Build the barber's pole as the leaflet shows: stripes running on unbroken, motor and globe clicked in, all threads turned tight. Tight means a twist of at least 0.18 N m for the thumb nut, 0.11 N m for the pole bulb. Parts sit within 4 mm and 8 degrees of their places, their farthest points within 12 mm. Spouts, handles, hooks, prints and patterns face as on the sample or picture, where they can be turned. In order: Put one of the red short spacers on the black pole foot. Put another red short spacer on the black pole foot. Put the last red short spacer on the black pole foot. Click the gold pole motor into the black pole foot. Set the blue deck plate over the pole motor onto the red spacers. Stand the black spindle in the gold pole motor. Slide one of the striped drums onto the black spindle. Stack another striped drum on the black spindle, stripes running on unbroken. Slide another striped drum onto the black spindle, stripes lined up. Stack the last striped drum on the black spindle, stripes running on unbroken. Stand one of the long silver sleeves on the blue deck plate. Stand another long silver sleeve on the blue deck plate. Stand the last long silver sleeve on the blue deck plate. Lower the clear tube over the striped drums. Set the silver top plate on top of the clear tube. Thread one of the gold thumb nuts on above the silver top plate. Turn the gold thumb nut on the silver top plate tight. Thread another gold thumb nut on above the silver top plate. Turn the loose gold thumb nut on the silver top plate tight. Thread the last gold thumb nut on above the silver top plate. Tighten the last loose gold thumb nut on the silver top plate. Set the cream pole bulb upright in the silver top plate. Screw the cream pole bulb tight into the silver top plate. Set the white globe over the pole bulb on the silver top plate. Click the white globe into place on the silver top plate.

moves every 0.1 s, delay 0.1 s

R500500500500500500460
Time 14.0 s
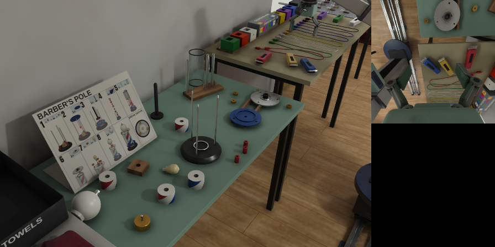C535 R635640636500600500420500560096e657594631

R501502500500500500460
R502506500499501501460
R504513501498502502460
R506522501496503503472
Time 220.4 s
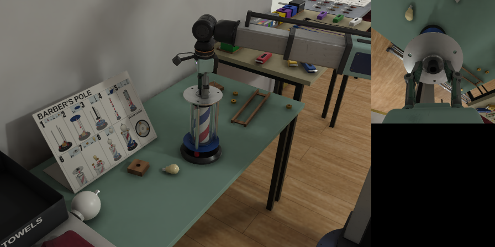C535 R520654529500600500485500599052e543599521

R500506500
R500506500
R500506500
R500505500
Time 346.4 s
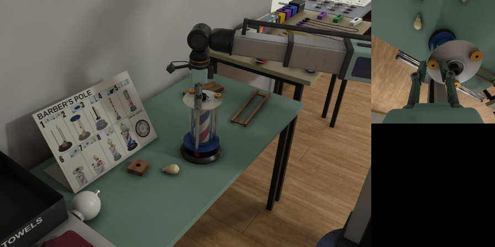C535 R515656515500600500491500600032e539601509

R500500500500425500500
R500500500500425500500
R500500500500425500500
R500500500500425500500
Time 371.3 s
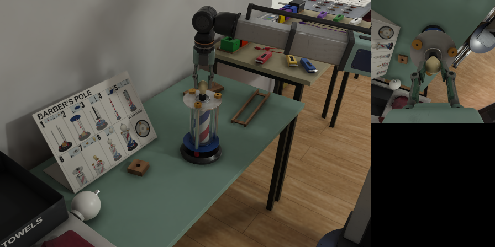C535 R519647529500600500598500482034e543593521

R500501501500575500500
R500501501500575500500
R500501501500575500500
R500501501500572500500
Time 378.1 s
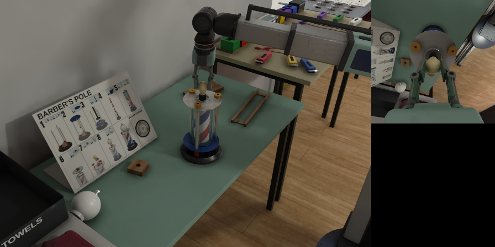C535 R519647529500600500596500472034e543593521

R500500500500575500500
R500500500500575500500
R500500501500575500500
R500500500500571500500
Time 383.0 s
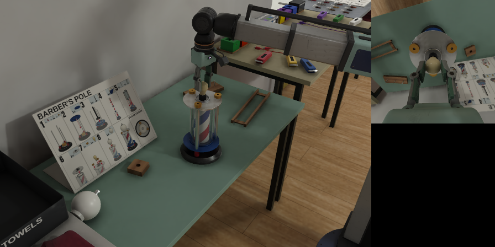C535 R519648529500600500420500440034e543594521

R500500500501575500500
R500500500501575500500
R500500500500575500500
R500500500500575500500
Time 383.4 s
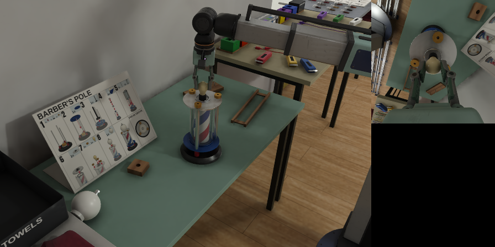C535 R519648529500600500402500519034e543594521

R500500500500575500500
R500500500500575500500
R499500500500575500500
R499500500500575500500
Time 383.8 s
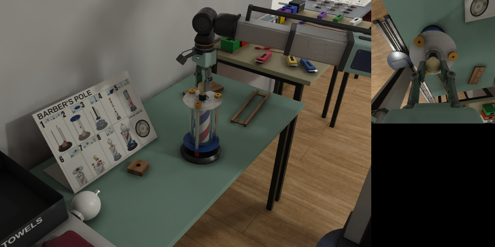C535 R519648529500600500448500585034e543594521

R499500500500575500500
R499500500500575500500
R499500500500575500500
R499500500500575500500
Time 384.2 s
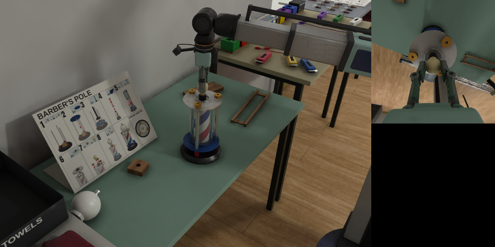C535 R519648529500600500528500596034e543594521

R500500500500575500500
R500500501501575500500
R500500501501575500500
R500500501501575500500
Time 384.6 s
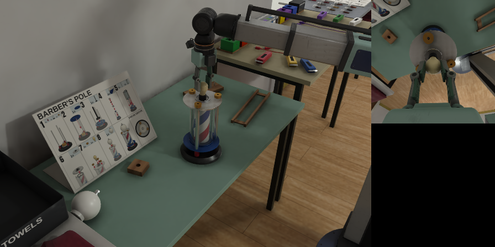C535 R519648529500600500590500543034e543594521

R500500501500575500500
R500500500500575500500
R500500500500571500500
R500500500500552500500
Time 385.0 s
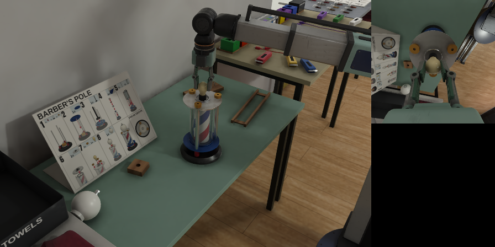C535 R519648529500600500593500462034e543594521

R500500500500530500500
hold
hold
hold
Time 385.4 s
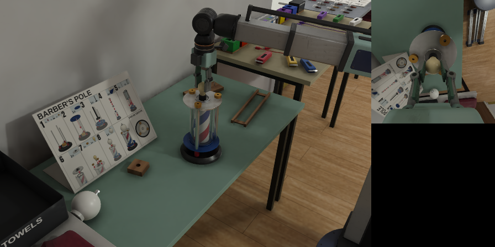C535 R519648529500600500567500425034e543594521

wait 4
R500500501500500500510
R500500501500500500508
hold
R500500500
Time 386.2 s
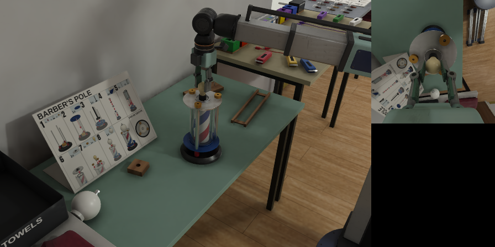C535 R519648529500600500566500425041e543594521

R500500499500491500500
R500500499500476500500
R500500500500457500500
R500500500500441500500
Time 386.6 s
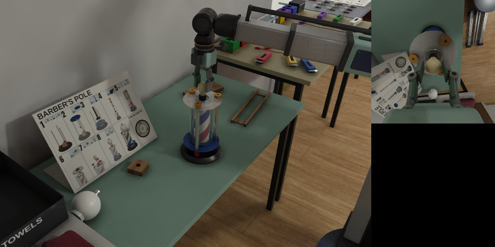C535 R519648529500600500572500431042e543594521

R500500500500432500500
R500500500500427500500
R500500500500426500500
R500500500500425500500
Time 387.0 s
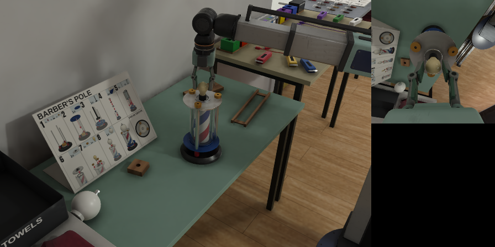C535 R519648529500600500600500493042e543594521

R500500500500425500500
R500500500500425500500
R500500500500425500500
R500500500500425500500
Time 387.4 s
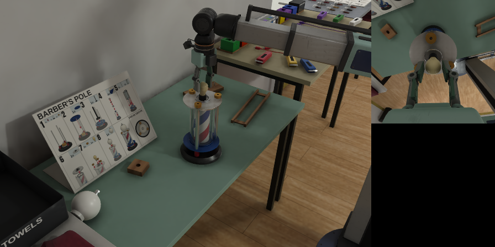C535 R519648529500600500572500569042e543594521

R500500500500437500500
R500500500500460500500
R500500500500481500500
hold
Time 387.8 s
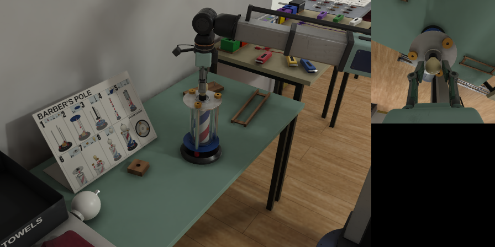C535 R519648529500600500508500600042e543594521

hold
hold
R500500500500515500487
R500500500500531500500
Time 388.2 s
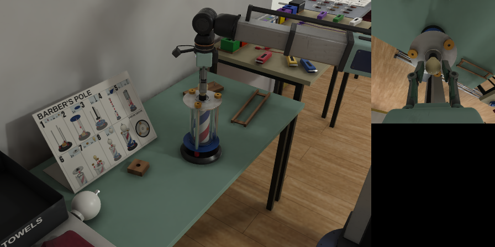C535 R519648529500600500503500600042e543594521

R500500500500550500500
R500500500500563500500
R500500500500571500500
R500500500500575500500
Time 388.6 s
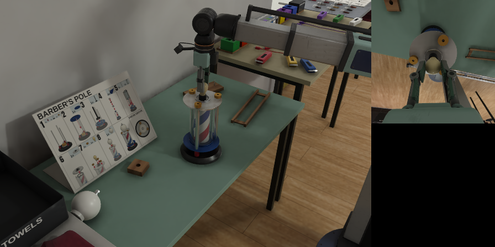C535 R519648529500600500545500590035e543594521

R500501500500576500500
R500501500500573500500
R500501500500555500500
R500502500
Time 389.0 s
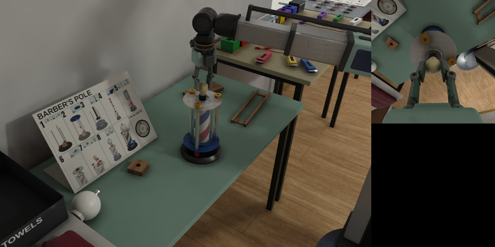C535 R519648529500600500595500530035e543594521

R500502500500514500505
hold
hold
hold
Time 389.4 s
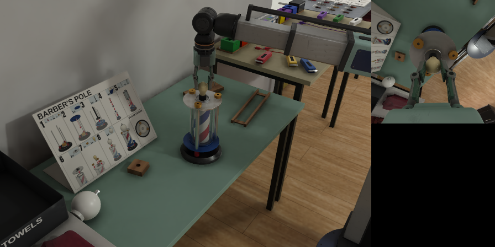C535 R519648529500600500600500503034e543594521

hold
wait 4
R500502500500524500504
R500502500500543500500
R500502500500544500504
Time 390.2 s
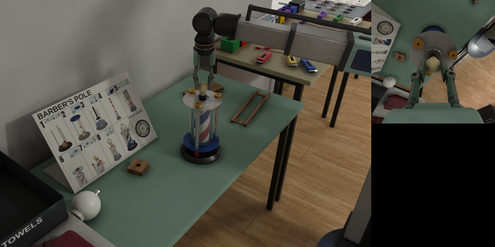C535 R519648529500600500600500499034e543594521

hold
hold
hold
hold
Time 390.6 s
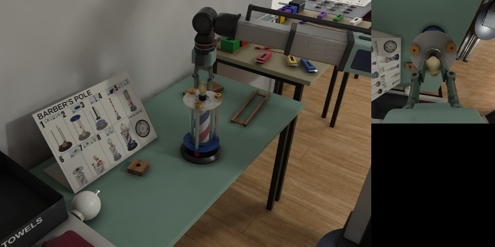C535 R519648529500600500593500464034e543593521

R500503500500502500504
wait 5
R500503500500502500514
hold
hold
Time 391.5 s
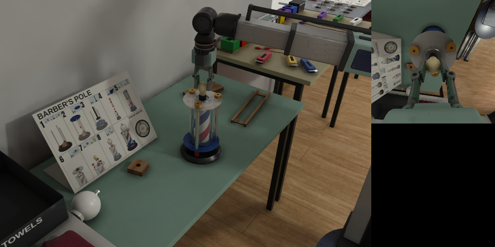C535 R519648529500600500593500463033e543593521

hold
hold
R500499500500500500500
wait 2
R500497500
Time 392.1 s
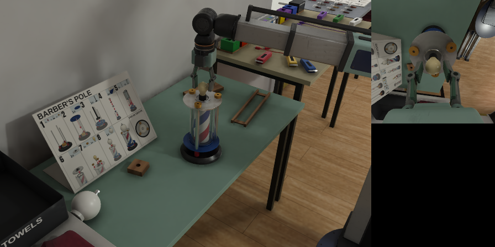C535 R519648529500600500592500461047e543594521

R500492500
R500482500
R500469500
R493469490499500500500
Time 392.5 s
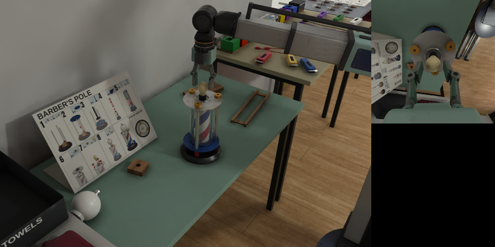C535 R519645529500600500592500461047e543592521

R481482473498500501500
R470502457495500502500
R464521448491501503500
R463532446488502505500
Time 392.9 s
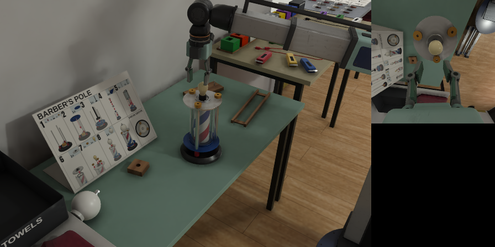C535 R513640520499600497592500461047e539586516

R464537446486502506500
R463539447485502506500
R462539448485501506500
R458540451485502506500
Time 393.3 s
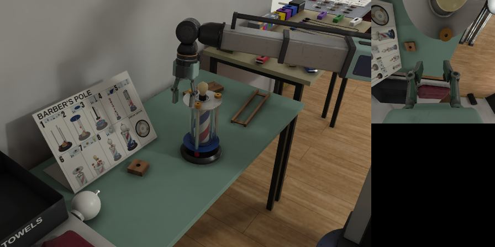C535 R501651503493598483591500459047e531596508

R455540454485501507500
R451540460485502507500
R448540465485502507500
R444540470485502507500
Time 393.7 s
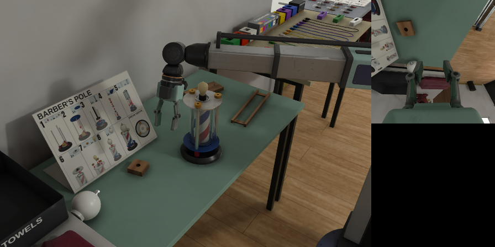C535 R486664489485593467591500458047e520610503

R442540475486502507500
R440539479486502507500
R439538482486502507500
R438539482485501507500
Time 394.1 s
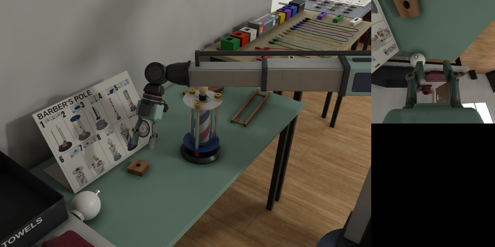C535 R467677481478586453590500456047e506625503

R439539482486501507500
R442539481488501506500
R448537481491502505500
R459531482494501503500
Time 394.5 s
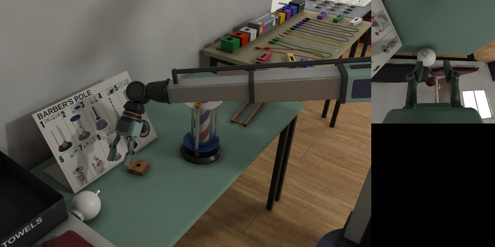C535 R447690475471576442589500455047e490641504

R473524485
R485515490
R493508494
hold
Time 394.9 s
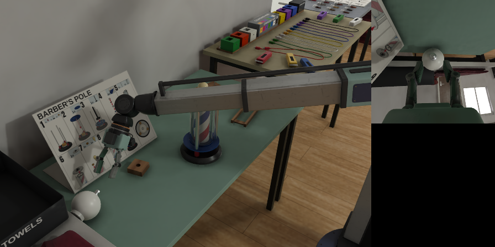C535 R438697471469573439589500455047e480651502

hold
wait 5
R499503498500500500493
R497507495
R494514488
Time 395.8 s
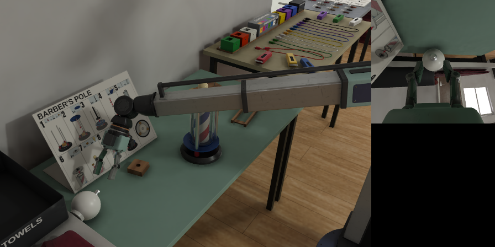C535 R438698470469573439589500455047e479652501

R492519484
R491521482
R492519484
R494515487
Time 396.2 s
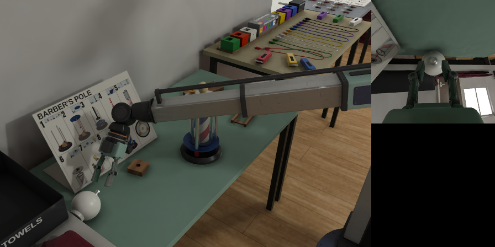C535 R435703466469573439589500455040e477657498

R495511490
R497507494
hold
hold
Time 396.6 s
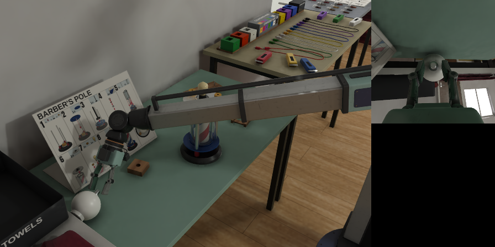C535 R433708462469573439589500455040e475661494

hold
R500500500500500500466
hold
hold
hold
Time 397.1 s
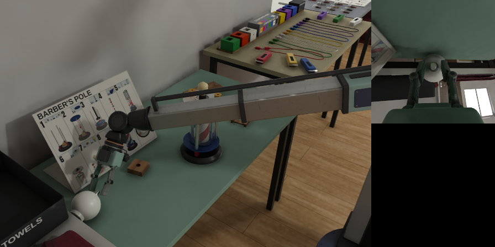C535 R433708462469573439589500455029e475661494

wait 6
R501499501
R502495503
R505489506
R510478512
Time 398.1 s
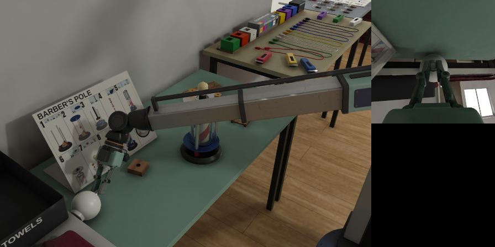C535 R433708462469573439589500455014e475661494

R516467518
R522457524503500499500
R528450528507499497500
R533448530513498494500
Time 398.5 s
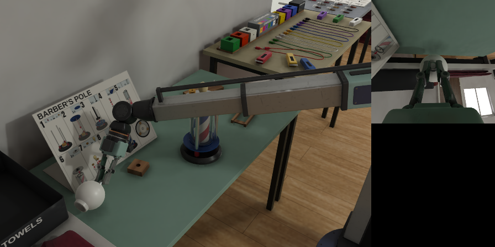C535 R438699467469573439589500455014e480652498

R537448532518498491500
R540449532521497490500
R541450532522497490500
R542450532522497490500
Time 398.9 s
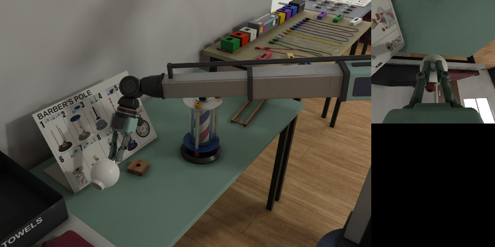C535 R449682477477585452590500457014e487632500

R542450532522497490500
R542451532522497490500
R542451532523497490500
R542451532523497491500
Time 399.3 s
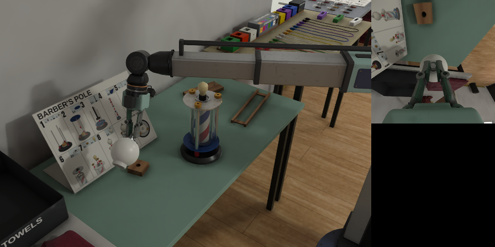C535 R463666487489596474592500460014e494612498

R543450532523497491500
R543450532523497491500
R543449532523497491500
R542450532523497491500
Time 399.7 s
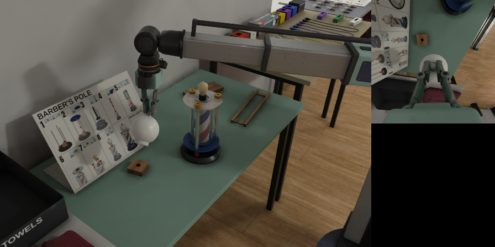C535 R477650497499600499593500463014e502595495

R542450532523497491500
R542449532523497492500
R542449532524497492500
R542449532524497492500
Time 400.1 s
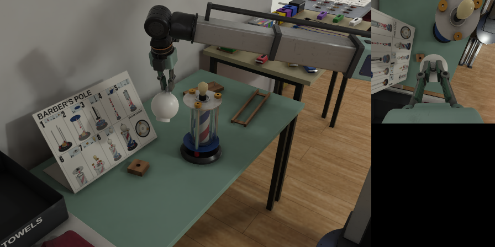C535 R491634508509597524594500466014e511583491

R542450532524497492500
R543451532523497493500
R544455532521498493500
R542469531516498495500
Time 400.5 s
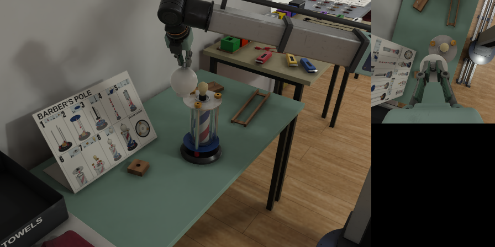C535 R505618518516586548595500469014e521574488

R537488527511499496500
R525504519
R514511510
R505510504
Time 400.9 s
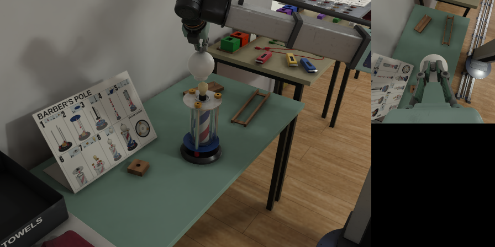C535 R518611527519577561596500471014e531573489

hold
hold
hold
hold
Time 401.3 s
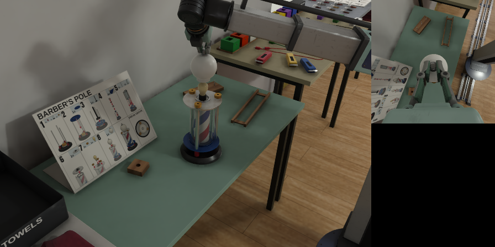C535 R519613528519577561596500470014e532575490

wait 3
R500505500
R500510500
R500521500
R499528500
R499534500
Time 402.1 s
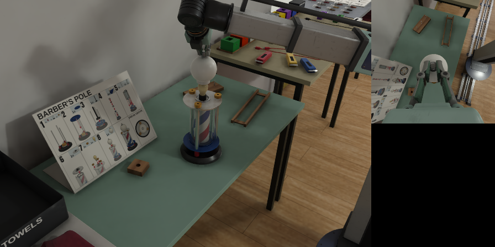C535 R519616528519577561596500471014e532578490

R500535500
R500529500
R500521500
R500512500
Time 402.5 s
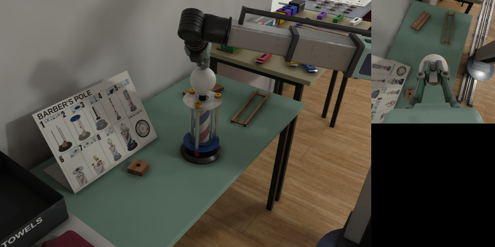C535 R519627528519577561596500471014e532587490

hold
hold
hold
hold
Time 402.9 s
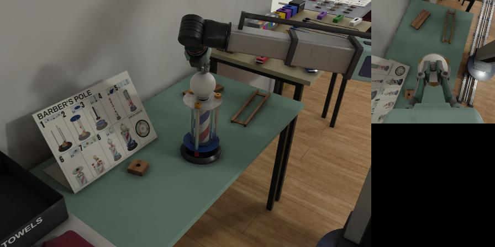C535 R519630528519577561596500471014e533590490

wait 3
R500501499
R500502499
R500503499
R500503500
R500503500
R500503500
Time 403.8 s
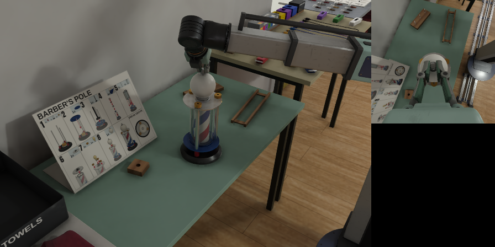C535 R519631527519577561596500471014e533590490

hold
hold
R500500500
R500498500
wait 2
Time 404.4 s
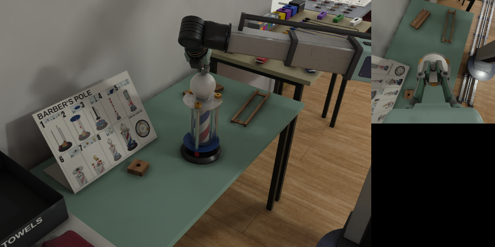C535 R519631527519577561596500471014e533591490

hold
hold
R500499500501500500500
hold
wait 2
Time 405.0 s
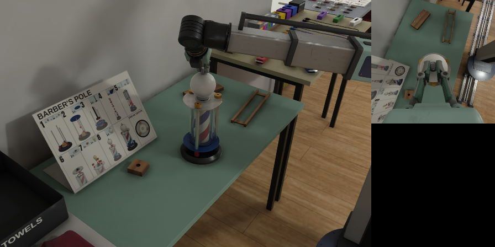C535 R519631527519577561596500471014e533590490

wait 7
R500501499
R500502499
R500503499
R500504500
hold
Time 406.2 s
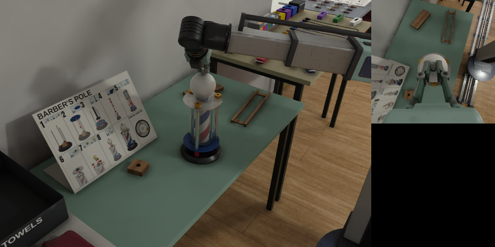C535 R519631527519576562596500471014e533591489

hold
R499500500
R499498500
hold
hold
